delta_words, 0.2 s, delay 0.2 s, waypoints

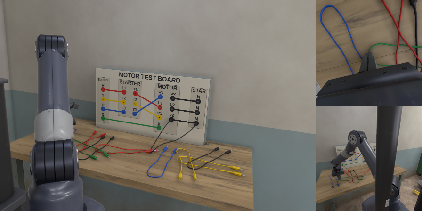R -419 481 1154, 8 97 24, 95 0 -31, 1. Base. Camera 503, 1 25 97, 100 -5 0

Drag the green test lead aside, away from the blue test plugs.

R left 28 up 4 away 21 tipaway 1 cw 1 close 1 B501500500
